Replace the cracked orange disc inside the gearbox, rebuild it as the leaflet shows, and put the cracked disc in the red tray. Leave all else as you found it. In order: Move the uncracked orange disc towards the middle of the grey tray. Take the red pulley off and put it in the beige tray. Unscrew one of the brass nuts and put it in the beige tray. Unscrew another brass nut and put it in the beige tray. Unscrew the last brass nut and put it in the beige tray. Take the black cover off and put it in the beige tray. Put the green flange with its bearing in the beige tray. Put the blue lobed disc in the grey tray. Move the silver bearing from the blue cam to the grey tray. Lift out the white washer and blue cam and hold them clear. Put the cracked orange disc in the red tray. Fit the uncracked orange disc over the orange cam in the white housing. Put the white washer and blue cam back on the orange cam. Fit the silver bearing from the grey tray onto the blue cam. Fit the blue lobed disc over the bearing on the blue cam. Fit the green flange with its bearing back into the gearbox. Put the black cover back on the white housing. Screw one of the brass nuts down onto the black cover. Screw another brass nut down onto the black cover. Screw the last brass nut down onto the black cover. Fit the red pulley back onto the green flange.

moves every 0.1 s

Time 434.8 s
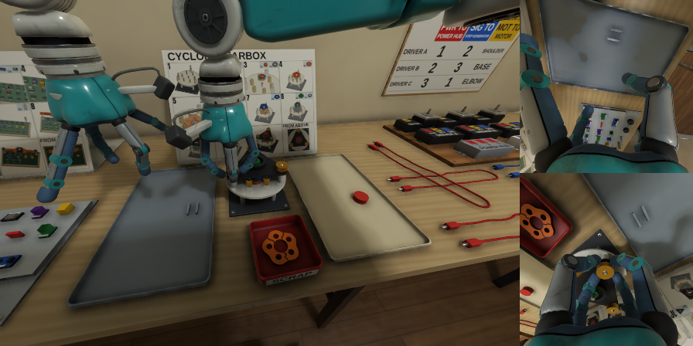C538 R486553314499600501481499598029t500480623i516500623m500523625r479500623e558487306 L446542307499600500591501459062t500537623i596500608m500462623r405500610e386481268 E490538

R503500500499546500500t500512494i480500489m500479489r519500491
R505500499499547499500t500516491i476500485m500471483r525500486
R509500497499548499500t500514493i481500488r528500486
R511501494499549498500i486500491m500474484
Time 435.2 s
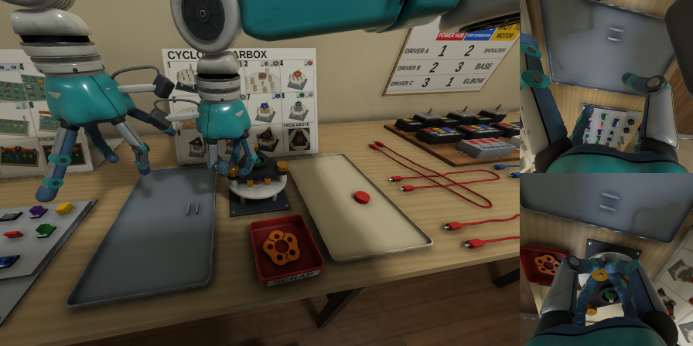C538 R485552315498600501547500588013t500485621i507500619m500511620r475500623e558488306 L446542307499600500591501459062t500537623i596500608m500462623r405500610e386481267 E490538

R509501494499545499500t500510495m500485491
R507501493499528499500
R506501492499510499500t500512493
hold
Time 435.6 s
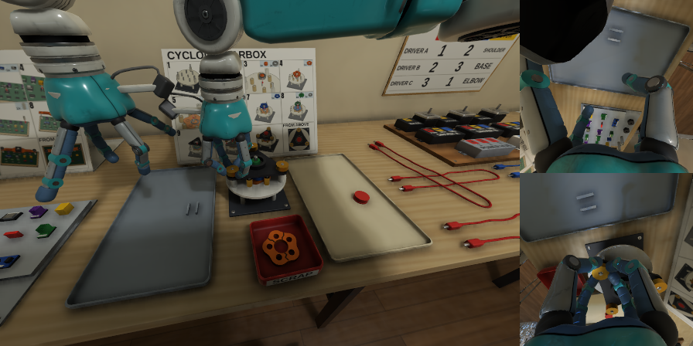C538 R486552315499600501574500567014t500483622i508500620m500511620r476500623e559490305 L446542307499600500591501459062t500537623i596500608m500462623r405500610e386481267 E490538

R504501491
R504501491499502499500
R504501491499514499500
R504501491499523499500e501503499
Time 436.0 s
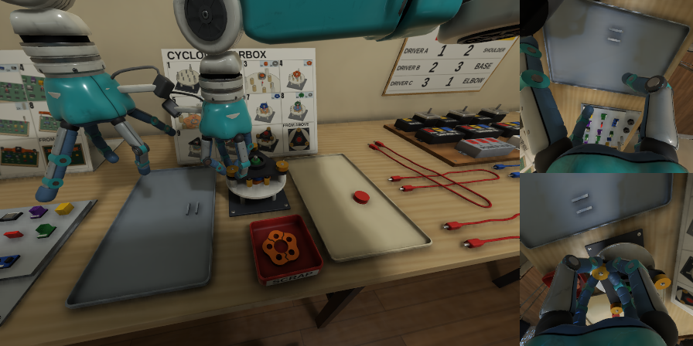C538 R486552315499600502583500556014t500484621i508500620m500511620r476500623e559491305 L446542307499600500591501459062t500537623i596500608m500462623r405500610e386481267 E490538

R503501491499517500500e501501500
Re501502500
hold
hold
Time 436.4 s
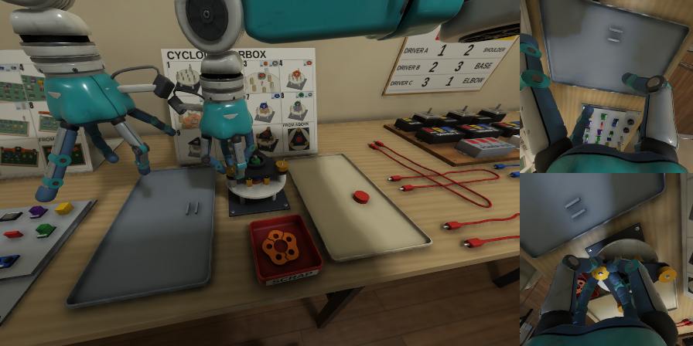C538 R486552315499600502588500547014t500483621i508500620m500511620r476500623e559490305 L446542307499600500591501459062t500537623i596500608m500462623r405500610e386481267 E490538

R502501490499515499500
R502501490498529500500
R501501490498521500500
hold
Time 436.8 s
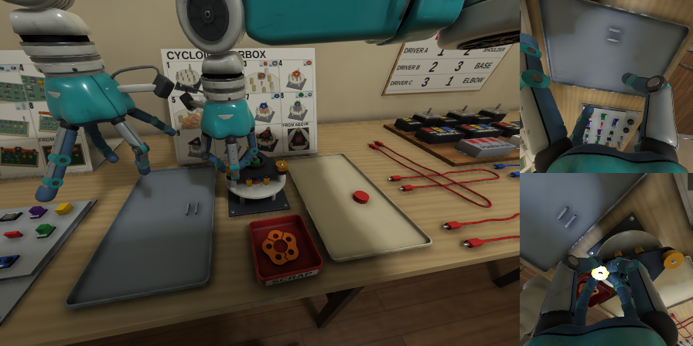C538 R487552315500600501598500521014t500483622i508500620m500510620r476500623e559492305 L446542307499600500591501459062t500537623i596500608m500462623r405500610e386481267 E490538

R499501490499501500500
hold
Rt500510495i487500492m500489494r522500491
R499501490499498500500t500504498i495500497m500496498r508500497
R499501490499494500500t500499500i501500500m500501500r499500500
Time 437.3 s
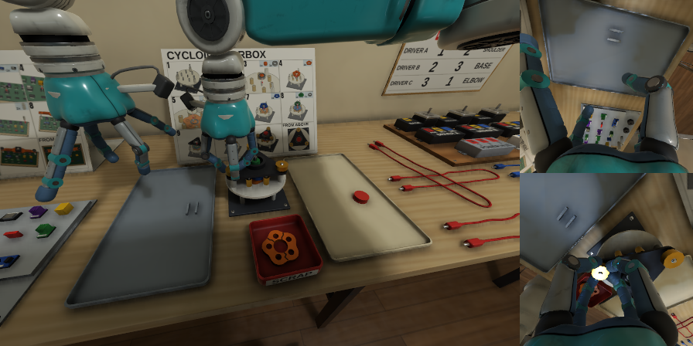C538 R487552315500600502598500521015t500482622i508500620m500511620r476500624e559492305 L446542307499600500591501459062t500537623i596500608m500462623r405500610e386481267 E490538

R499501491499478499500t500499500i501500500m500501500r498500500
R499500492499461499500
R500500494499452500500r499500500e499492502
R500500495499449500500r503500500
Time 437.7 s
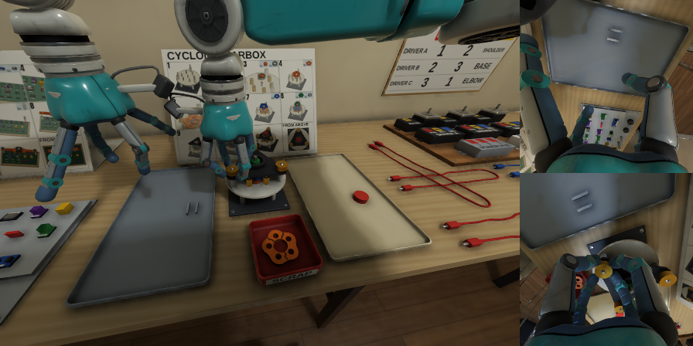C538 R487553314500600501577500564021t500480622i514500622m500514621r474500623e559490306 L446542307499600500591501459062t500537623i596500608m500462623r405500610e386481268 E490538

R500500495500448499500i494500497r504500500
R500500495500448499500i492500496m500497498
R500499497500448500500t500502499i490500495m500495498r505500499
R501499501500448500500t500502499i487500494m500491496r507500498e499491502
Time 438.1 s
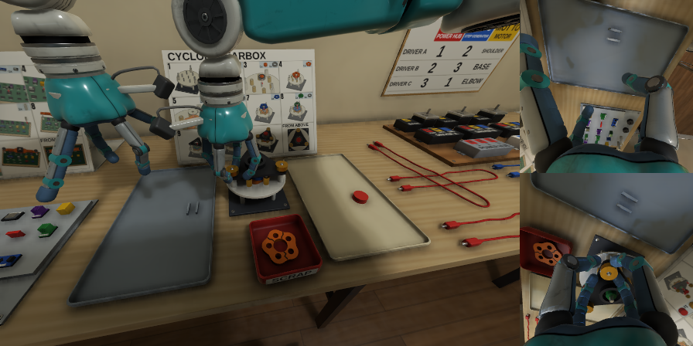C538 R486553312500600500511500599029t500481622i516500623m500523623r473500625e558488307 L446542307499600501591501459062t500537623i596500608m500462623r405500610e386481268 E490538

R501500506501447500500t500501500i487500494m500485495r508500498
R500501511502451500500i489500495m500478493r508500497
R496501514502467501500m500470491r506500496
R493501512501485500500i500500501m500467488r501500498
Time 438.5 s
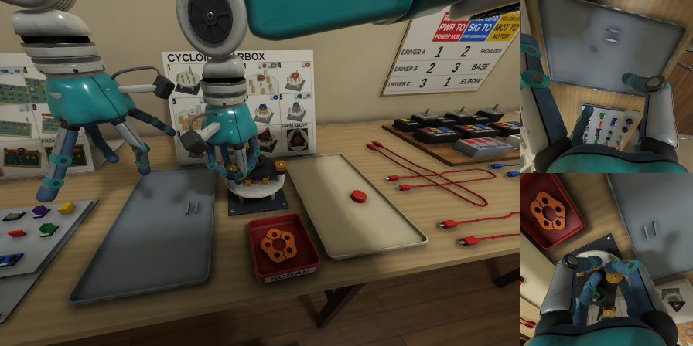C538 R488553311500600499451501587036t500482622i506500618m500531624r481500623e559486308 L446541307499600501591501459062t500537623i596500608m500462623r405500610e385481269 E490538

Ri501500501m500464487r498500501
Ri501500501m500461484r497500502
Rt500497500i506500501m500462482r493500501 L497500502
R494501510t500493501i519500503m500467485r493500501 L490497500
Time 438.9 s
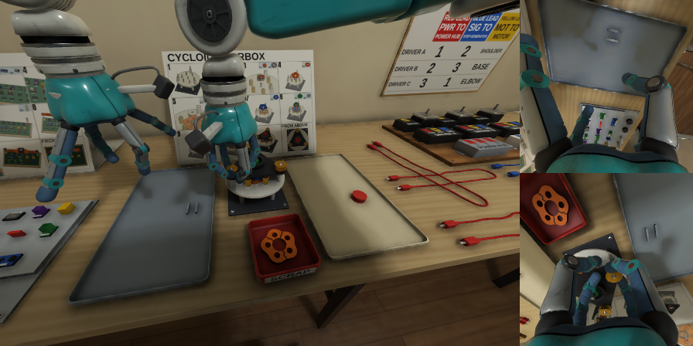C538 R488552312501600500447501585036t500482622i507500619m500531625r479500623e559485308 L446541307499600501591501459062t500537623i596500608m500462623r405500610e385481269 E490538

R495500508501500501500t500493501i523500503r495500500 L483493498
R496499505t500495501i525500504m500468485 L480491497
R501497494t500497501i516500502m500478487 L481490495
R504495491i502500501m500483489 L483488492500500500500
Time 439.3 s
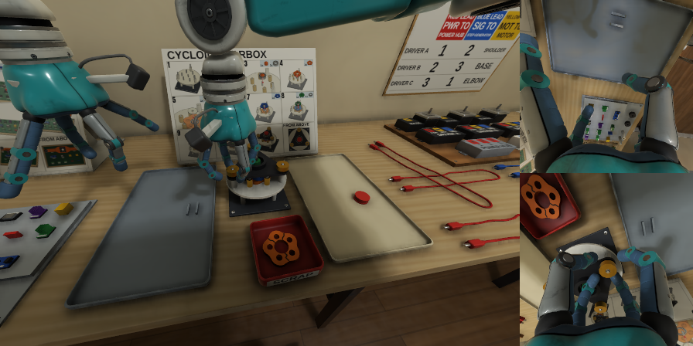C538 R487552313500600501448499585030t500475623i532500623m500518622r476500623e559485307 L438538305499600500591501459062t500537623i596500608m500462623r405500610e380478262 E490538

R503494491i496500500m500484489r497500500 L483488492
R502494492i494500500m500483490r499500500 L481489493
R502494493i496500500m500483490 L482490493
R502495493m500486493 L482489493
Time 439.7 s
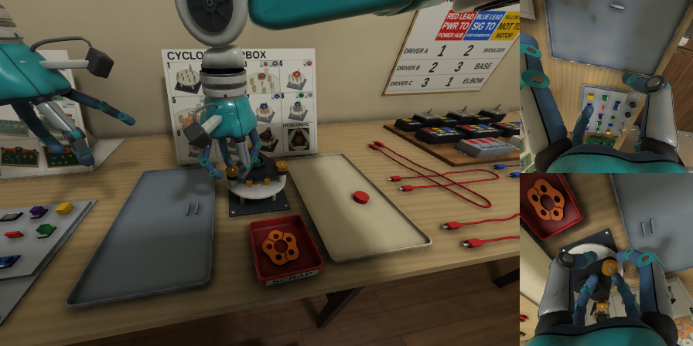C538 R488550312500600501447499585033t500474623i528500623m500521621r473500623e560484307 L430534303500600500591500459062t500537623i596500608m500462623r405500610e374475257 E490538

R502494494m500486493 L484490494
R501493495m500486493 L490493496
R501491496m500487493
R501491497m500499499
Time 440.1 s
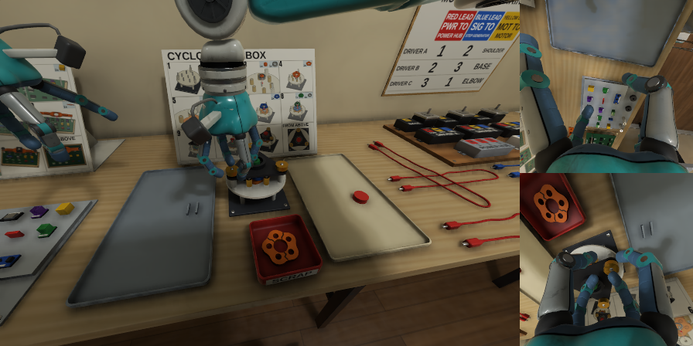C538 R488548311500600501447499585024t500474623i527500623m500511616r473500623e560483308 L425532302500600500591500459062t500537623i596500608m500462623r405500610e371473254 E490538

R500493499m500513506
R500495499m500515507 L500499499
R500497499m500512505
hold
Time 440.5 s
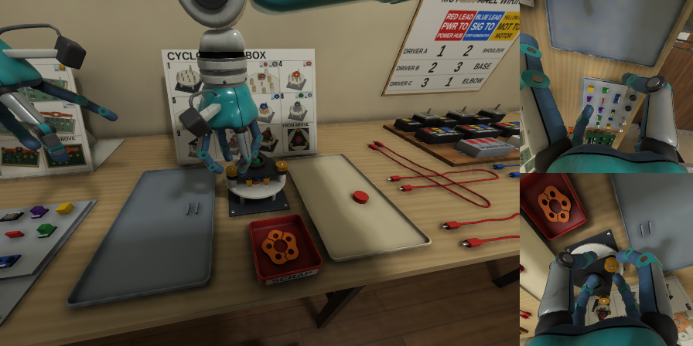C538 R488547311500600501447500585037t500474623i527500623m500524623r473500623e560482308 L425532301500600500591501459062t500537623i596500608m500462623r405500610e371473254 E490538

hold
hold
hold
hold
R499499501500493500500t500505500i495500500m500495500r505500500
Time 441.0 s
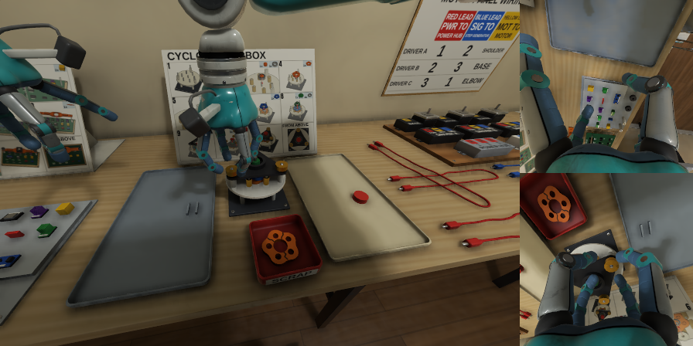C538 R488547311500600501447500585039t500474623i527500623m500526623r473500623e560482308 L425532301500600500591501459062t500537623i596500608m500462623r405500610e371473254 E490538

R498500502500485500500
R497500503500483500500t500502500i498500500m500498500r502500500
R498501503500483500500t500506498i492500497m500491497r509500497
R498501503500482500500t500501500i499500500m500499500r501500500
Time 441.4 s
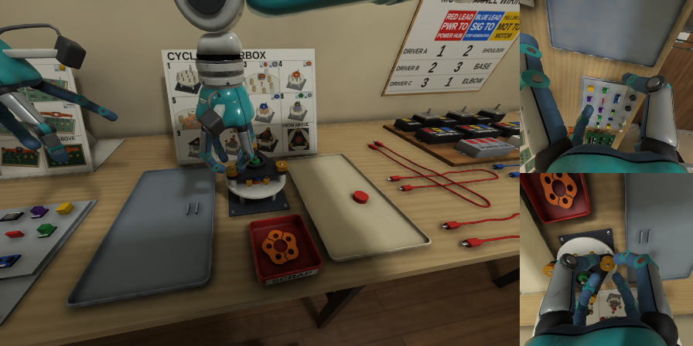C538 R487548313500600500426500567026t500480623i520500622m500520622r480500622e559482308 L425532301500600500591501459062t500537623i596500608m500462623r405500610e371473254 E490538

R498502502500483500500
R498505502500488500500t500498501
R499508501500493500500e498502499
R500507499t500499500e498500500
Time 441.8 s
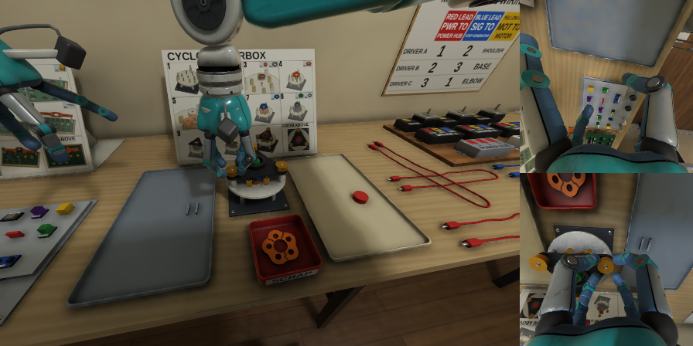C538 R486551314500600500416500555029t500479623i522500623m500521623r478500623e558483307 L425532301500600500591501459062t500537623i596500608m500462623r405500610e371473254 E490538

R500505499e498501500
Re500504499
R500500500
hold
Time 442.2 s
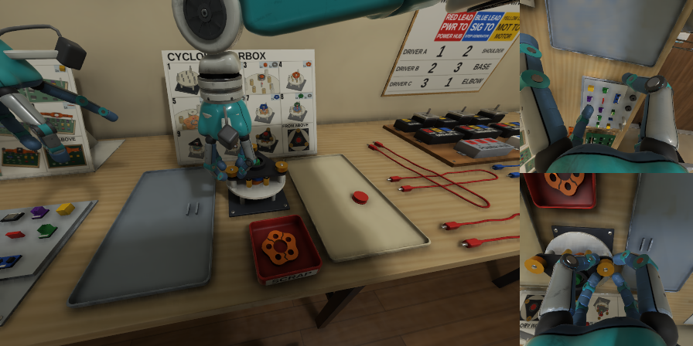C538 R486552314500600500416500555030t500478623i522500623m500521623r478500623e557484307 L425532301500600500591501459062t500537623i596500608m500462623r405500610e371473254 E490538

hold
R500498499500501500500t500505500i496500500m500495500r504500500
R500498499500503500500r505500500
R500498499500504500500t500505500i495500500m500494500r505500500
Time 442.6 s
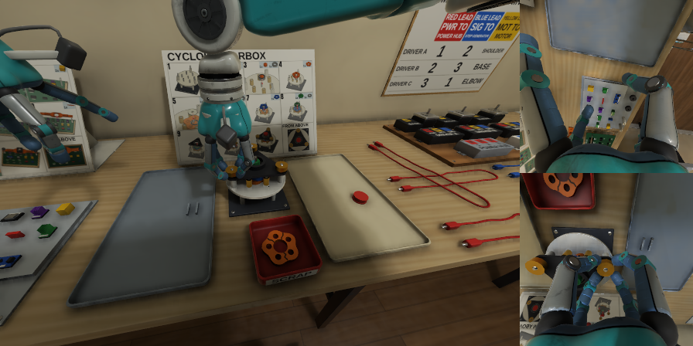C538 R486552314500600500418500557023t500481624i519500623m500518623r481500623e557484307 L425532301500600500591501459062t500537623i596500608m500462623r405500610e371473254 E490538

R500499499500506500500t500500499i495500500m500494500r505500500
R500499499500522500500t500500499i495500500m500494500r500500499
R500499499500536500500t500506498i496500498m500494497r506500498
R501499499500526500500t500513495i487500493m500486492r515500493
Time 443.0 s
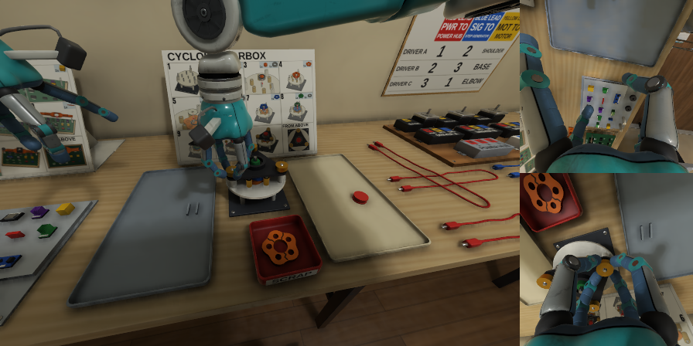C538 R486552314500600500443500582021t500481623i516500623m500516624r482500624e558485307 L425532301500600500591500459062t500537623i596500608m500462623r405500610e371473254 E490538

R501499499501510500500t500518491i480500487m500478485r524500486
Rt500519490i478500486m500476484r525500485
Rt500518490
R500498499500502500500i479500488
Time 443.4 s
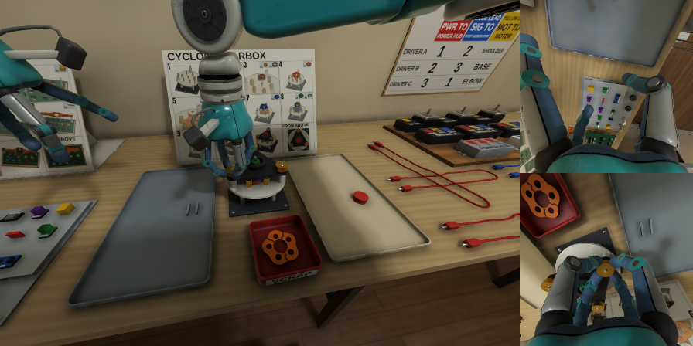C538 R486552314500600501446500584019t500483623i515500622m500515623r483500623e558486307 L425532301500600500591501459062t500537623i596500608m500462623r405500610e371473254 E490538

R500498499500513500500
R500498499500523501500e502501500
R500498499500518501500
hold
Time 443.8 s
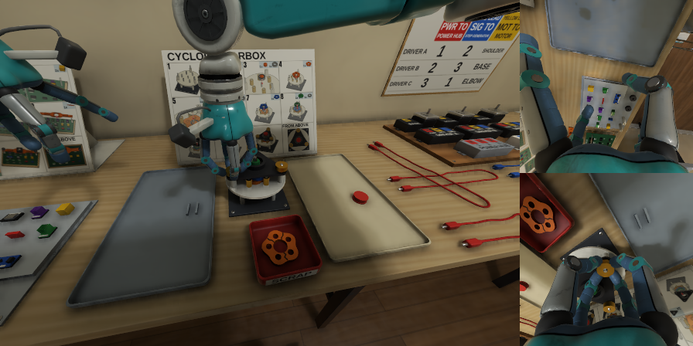C538 R486552314500600500467499594019t500483623i515500622m500515623r483500623e558486307 L425532301500600500591501459062t500537623i596500608m500462623r405500610e371473254 E490538

R500498499
hold
hold
R500498499500514500500
R500498499500528500500
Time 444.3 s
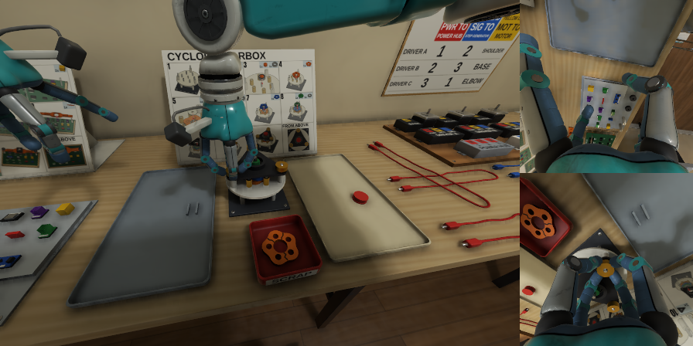C538 R486552314500600500480500598019t500483623i515500622m500515623r483500623e558486307 L425532301500600500591501459062t500537623i596500608m500462623r405500610e371473254 E490538

R500498499500533500500
R500498499500531500500e500501500
R500498498500520500500i480499488m499478487r524499486
Rm499477486
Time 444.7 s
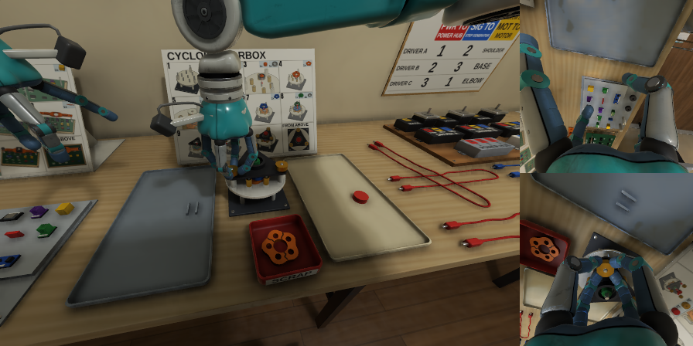C538 R486552314500600500515500599019t500483623i515500622m500515623r483500623e558487306 L425532301500600500591501459062t500537623i596500608m500462623r405500610e371473254 E490538

hold
hold
R500498499500524500500t500519490i477499486m499475484r526499484
R500498499500543500500t500519489i477499485m499474483r527499483
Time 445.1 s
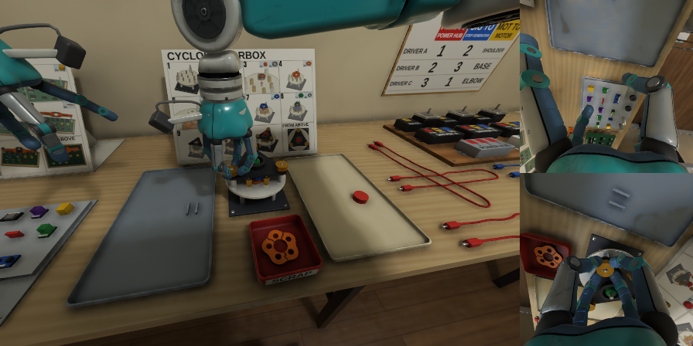C538 R486552314500600500538500593019t500483623i515500622m500514623r483500623e558487306 L425532301500600500591501459062t500537623i596500608m500462623r405500610e371473254 E490538

R500499498500532500500i477499485m499474483r527499483
Rt500520489i477499486m499475484r527499483
R499499498500503500500i477499485m498474483r527499482
Ri477499485m498474483r527499482
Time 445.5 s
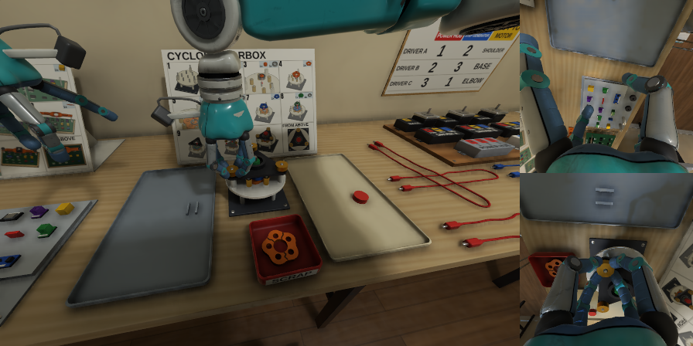C538 R486552314500600500554500584018t500484623i515500622m500515623r483500623e558489306 L425532301500600500591501459062t500537623i596500608m500462623r405500610e371473254 E490538

Ri477499485m498474483r527499483
Ri477499485m498474483r527499483
R500498499500504501500i477499485m498474483r527499483
R500498499500523501500i477499485m498474483r527499483
R499499499500541500500i477499485m498474483r527499483e499503499
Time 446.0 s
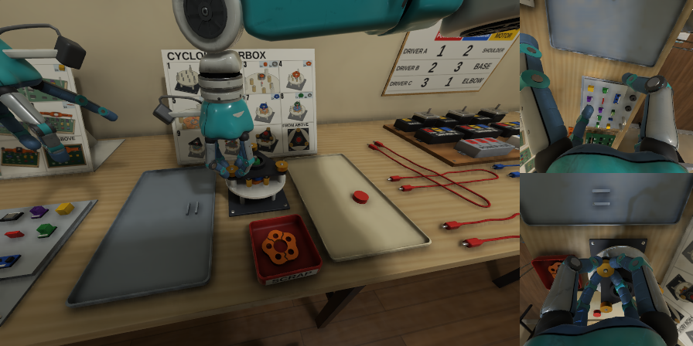C538 R486552314500600500566500575019t500483623i515500622m500515623r483500623e559490306 L425532301500600500591501459062t500537623i596500608m500462623r405500610e371473254 E490538

R499499499500531500500i477499485m498474483r527499483
R499498498500512500500i478499487m498474484r528499483
Ri478499486m498473483r528499482
Ri478499486m498473483r528499482
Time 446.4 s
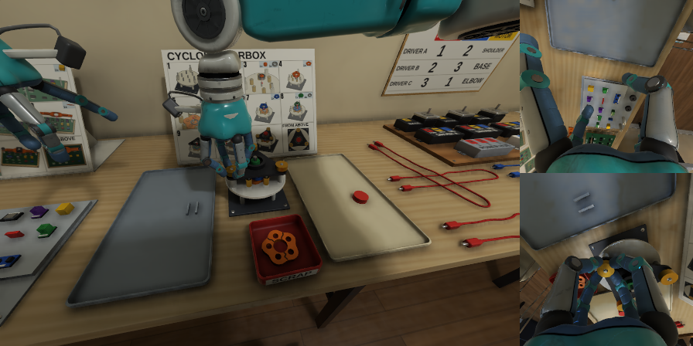C538 R486552314500600500584500555019t500484623i515500622m500516623r483500623e558490306 L425532301500600500591501459062t500537623i596500608m500462623r405500610e371473254 E490538

Ri478499486m497473483r528499482
Rt499518489i478499486m497473483r528499482
Rt500514492i483499490m498479488r522499487
Rt500505498i494500497m499492497r508500497
Rt500499500i501500500m500501500r499500500
Rt500498500i502500500m500502500r498500500
R500499499t500497500i503500500m500502500r497500500
Rt500496500i504500500m500503500r497500500
Rt500493500i507500500m500508499r493500499
